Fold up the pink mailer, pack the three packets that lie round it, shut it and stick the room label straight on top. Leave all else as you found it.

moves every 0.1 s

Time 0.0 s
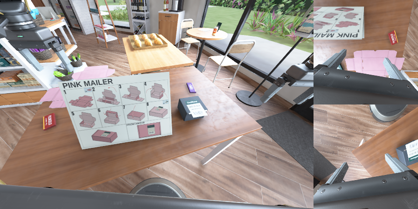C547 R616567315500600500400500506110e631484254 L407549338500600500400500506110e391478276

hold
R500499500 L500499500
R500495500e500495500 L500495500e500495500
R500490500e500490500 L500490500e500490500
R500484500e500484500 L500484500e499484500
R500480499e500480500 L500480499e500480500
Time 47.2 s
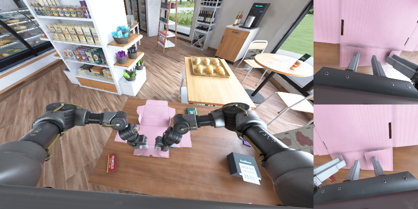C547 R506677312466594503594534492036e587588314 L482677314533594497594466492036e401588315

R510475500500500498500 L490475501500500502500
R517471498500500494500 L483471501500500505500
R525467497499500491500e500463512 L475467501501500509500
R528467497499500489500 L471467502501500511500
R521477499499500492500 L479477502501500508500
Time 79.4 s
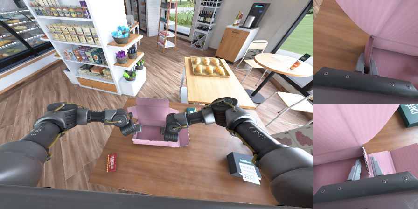C547 R524669348504578563600500494030e575584317 L465674351504586551600500491009e402589315

R498466489485503501500e496468511
R502463491486502502494e498454513
R518466494491499505500e525448510
R536474496497496508488e557461499
R549484496499494510500
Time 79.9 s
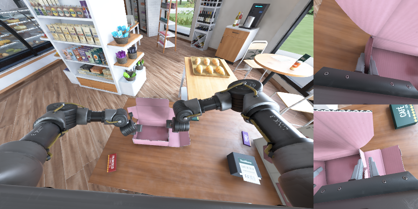C547 R533653344496586551600508495018e585565321 L466674351505586551600500491009e402589315

R553492495500494511494
R553500496500494511500
R552506497501494511496
R550514498501493512500
R547522498501493512494e564517439
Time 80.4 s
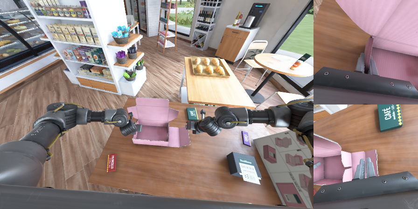C547 R557656341475583550596526506000e629568299 L465674351505586551600500491009e402589316

R537533500502493512500e541521451
R524542501502494510500
R510550502502496507500
R499548502
R488532502
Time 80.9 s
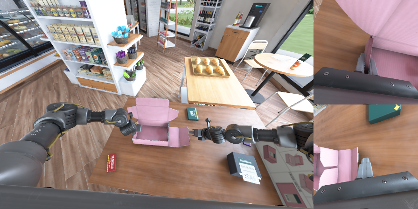C547 R565674341462578549592537513000e637581285 L465674351504586551600500491009e402589315

R482511502
R478493503
R477484503500500500514
R479486504500499503500e493494510
R481492503500497505532e495498506
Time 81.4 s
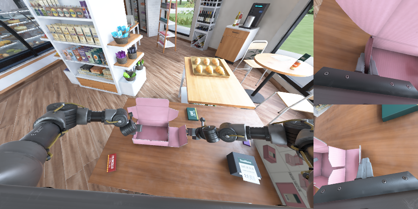C547 R555673342460577549591539514006e633583290 L465674351504586551600500491009e402589316

R483495503500495509500
R483494503501493512537
R482493503501491514500
R479491503501491515522
R477489503501491515500
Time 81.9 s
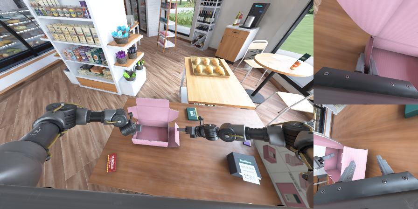C547 R546668343438565544578557525063e633585289 L465674351505586551599500490009e401589315

R474488503502491515508
R471490503502491515500
R468492504501491515497
R466493504501492514500
R466494504501494511489
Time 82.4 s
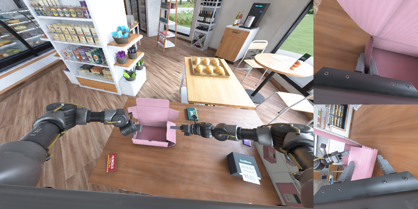C547 R531663344418546534557573537061e628591290 L465674351505586551599500490009e401589315

R469494505501497506500e482507512
R473494505500499501495
R480497504499503494500
R488501502499507488497
R495506501499509484500
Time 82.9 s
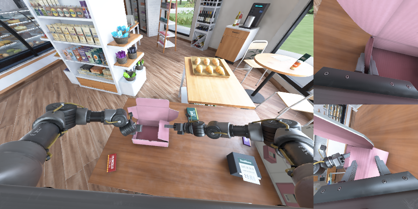C547 R521661345422550537561571535053e622591296 L465674351505586551599500490009e401589315

R496510501498509483494
R497514501497510482500
R496516501498510483490
R499518501498510483500
R498519499497509483490
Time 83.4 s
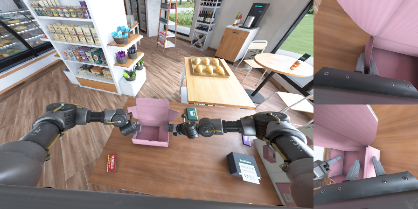C547 R521667346450572548586547519033e615588302 L465674351505586551600500490009e401589316

R500519499496509482500
R500516499497509482493
R501514500497509482500
R500514500497509483500
R502514500497510483500e451504515
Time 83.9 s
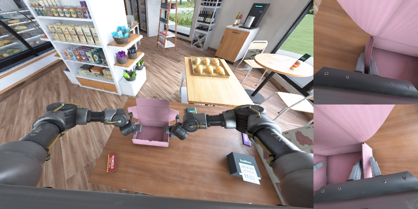C547 R522671345479583551597523504026e598588311 L465674351505586551599500490009e402589316

R503513500497510483495
R504510501497508484500
R504509501497507488490
R504508501498504493500
R502508501
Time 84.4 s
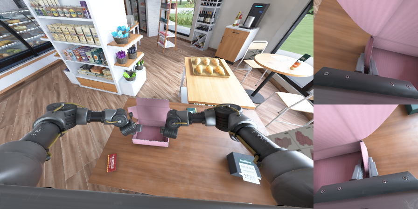C547 R523673345504586551600501491015e579590315 L465674351505586551600500490009e402589316

R502509502499500499494
R502511502499500500492
hold
R499510502
hold
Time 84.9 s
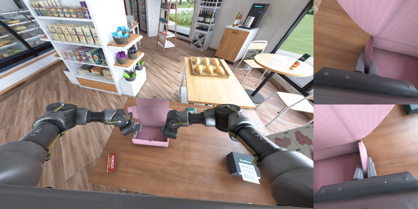C547 R524674345505586551600500490010e579591315 L465674351505586551600500490009e401589316

R499509502498500500497
R499508502498500500497
R499508502499499500497
hold
hold
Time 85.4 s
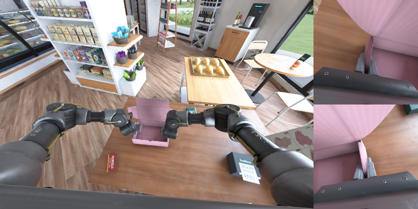C547 R524674345505586551600499490009e578591315 L465674351505586551600500490009e401589316

hold
R499509502 L500508500499499500509
R498511502 L500511500
R498515502 L500515501
R498520502 L500518501499500500500
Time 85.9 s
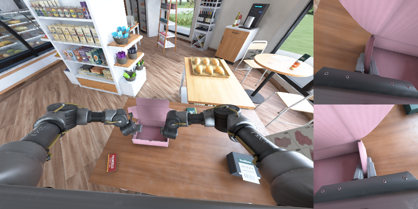C547 R524674345506586551600499490009e578591315 L465675352505586550600500491010e402589316

R498523502498499501508 L500520502500500500507
R498525501498499501500 L500522502
R499526501 L500522503
R499522502 L500522503
hold
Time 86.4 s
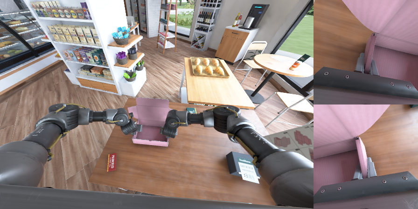C547 R524678346505589546599499490010e578592316 L465678352505589546600499491010e403590317

hold
L500520504
hold
R499518505506499500510 L500520504506501500510
R499518505506499500503 L500520504506501500503
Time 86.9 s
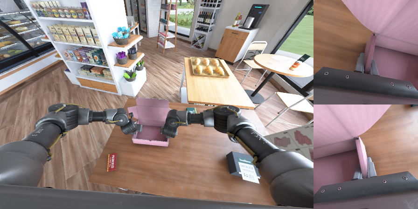C547 R524678346505589545599500489010e578592316 L465677352505589546600499491010e402590317

hold
hold
hold
hold
R501509505507500499509 L499512505506500502509
R501500505507500499513 L499502505506500502513
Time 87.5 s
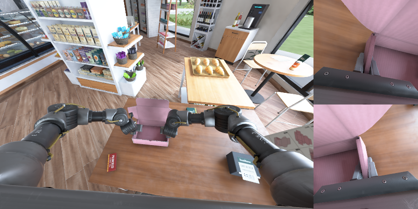C547 R523678345504590544600501491013e579592316 L465677352506589545600498491013e403590317

R501482505 L500484505
R501463505e495477510 L501465505
R500450502e489456518 L501451502
R503450499503500499511e488441521 L499449497503500499510
R521463496500500499500e504441515 L493456487497497499500e501463513
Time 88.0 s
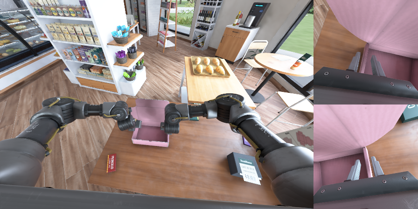C547 R523662344504587549600501491033e577576319 L466663350505587549600500490033e402581318

R540477494497500499511e524448508 L485466476492494500509e502453515
R555492494495501500500e546467499 L478478464489493501500e501449513
R559500496495500500511e557485490 L475488457488493501510e497453508
R559505501495500500500e563495483 L472494452487493500500e495459502
R556505508495500500511e560496479 L471498451487492500509e490473499
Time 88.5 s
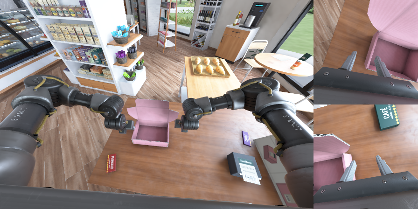C547 R547655342504590544600500491059e597562318 L455649333502593536600497501055e400559322

R550504520495500500500e551496479 L471501451487492500500e484490494
R545501531495500500511e540494482 L470503451487493500510e479498490
R538498541495499501500e523492488 L472504452488493500500
R531496546496499501511 L472505452488493500509
R525494551496500501500 L472508451487493500500
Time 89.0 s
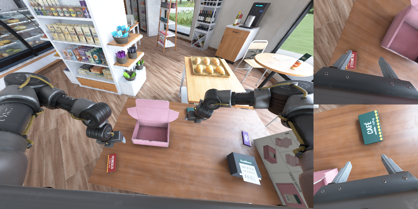C547 R568655356503593537600500492088e615558310 L443650311500598519599497512081e391557318

R521494551496500500511 L473511454488493499506
R519495553496500500500 L479514463490494499500
R519498550496500500507 L486514475493496500500
R516502541497500501500 L493512487495498500500
R513506530498500500500 L497509494497498500500
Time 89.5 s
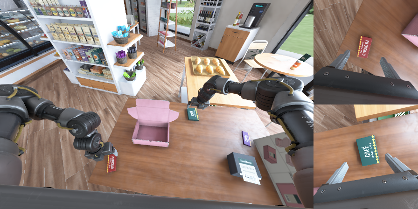C547 R579653383502596529600500492110e605559315 L433656293500600502598499522089e380563310

R509508517499500500500
R503507508 L500502499
R501504502500500500500
hold
hold
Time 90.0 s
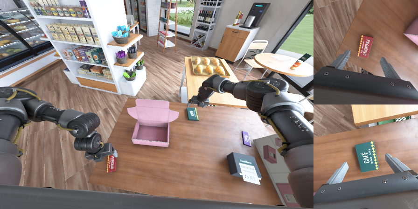C547 R581656387502596528600501492110e600561317 L433657292500600501597499523089e379564309

R500501499
hold
hold
hold
L500499498
hold
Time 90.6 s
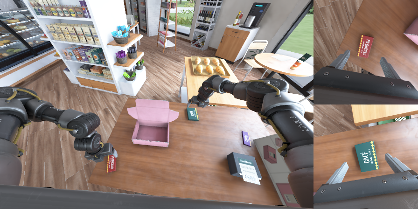C547 R581656387502596528600500492110e600561317 L433657292500600501597500523089e379564309

hold
hold
R500518500 L499517498
R499535499 L498534497e499525492
R499547498499500499500 L498545497499500500500
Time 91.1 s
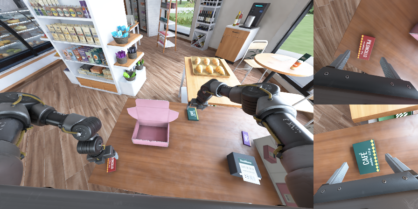C547 R581665387502596527600500492110e598566317 L432665291500600500597500523089e379569308

R498544500 L499544499
R499537500 L499536499500500500500
R500527499 L499526499
R501516499 L500515500
R500510499 L501509500500500500500
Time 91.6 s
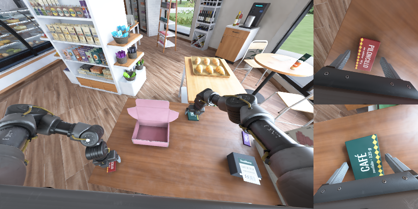C547 R581679387502596527600500492110e589579316 L432679291500600500597500523089e379580304

L501504500
R500501500500499500500
hold
R500500500500500500460 L500500499500500500460
R500500500500500500460 L500500499500500500460
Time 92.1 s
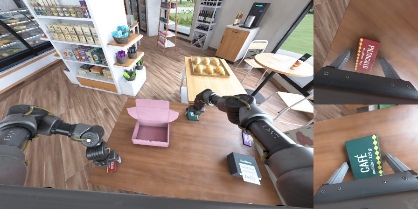C547 R581680387502596527600500493110e588580316 L432681291500600500597500523084e379581304

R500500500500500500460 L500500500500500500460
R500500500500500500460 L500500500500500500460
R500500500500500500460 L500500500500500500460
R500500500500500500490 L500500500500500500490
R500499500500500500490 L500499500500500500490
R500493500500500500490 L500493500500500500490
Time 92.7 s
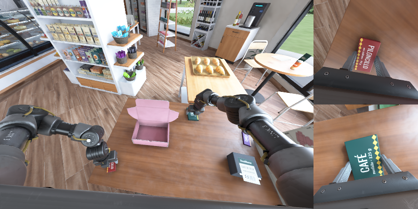C547 R581680387502596527600500493084e588580316 L432681291500600500597500523052e379581304

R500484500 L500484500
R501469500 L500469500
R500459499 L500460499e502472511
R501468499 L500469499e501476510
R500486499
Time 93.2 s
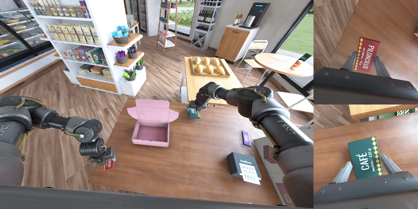C547 R581666387502596528600500493085e596569317 L432667291500600500597500523052e379572307

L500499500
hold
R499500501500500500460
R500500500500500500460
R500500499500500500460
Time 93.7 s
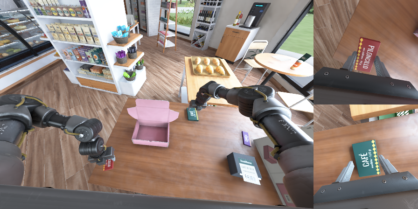C547 R581666387502596527600500493074e596569317 L432667291500600499597500523052e379571307

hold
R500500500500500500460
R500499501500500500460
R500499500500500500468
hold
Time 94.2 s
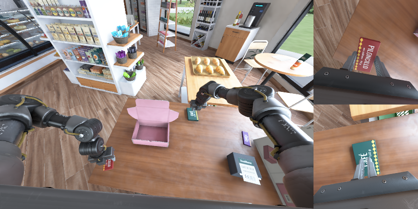C547 R581666387502596527600500493003e596569317 L432667291500600499597500523052e379571307

R500500500500500500540
R500502500500501500540
R499504499500502500540
R499505499500502500540
R499506499501502500540
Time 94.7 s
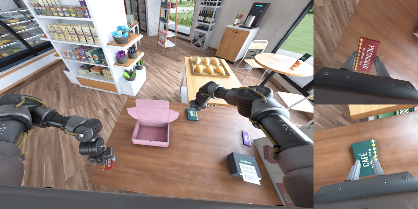C547 R580667387503596527600500491040e595570317 L432667291500600499597500523052e379571307

R499515499501502500540
R499526499500501501540
R499528500500500501540
R501522501500500500533
R500514500
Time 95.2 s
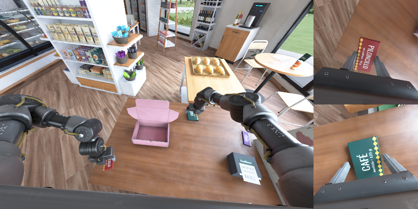C547 R580678387502596527599500490106e590578316 L432667291500600499597500523052e379571307

R500508499
R500504499
hold
hold
R500499500500500500460
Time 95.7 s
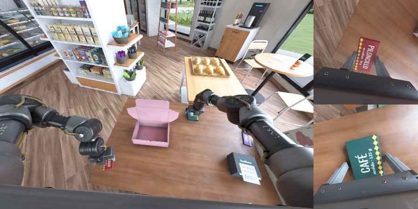C547 R580680387503596527599500490110e588580316 L432667291500600500597500523052e379571307

R500499500500500500460
R500499500500500500460
R500500500500500500460
R500500500500500500460
R500500500500500500490
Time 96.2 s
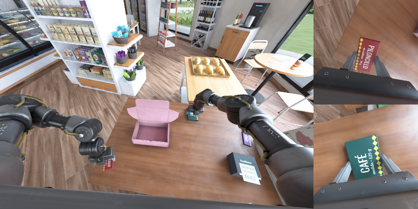C547 R580680387503596527599500490084e588580316 L432667291500600500597500523052e379571307

R500500500500500500490
R500495500500500500490
R500487500
R501472500
R500459500
R500465500
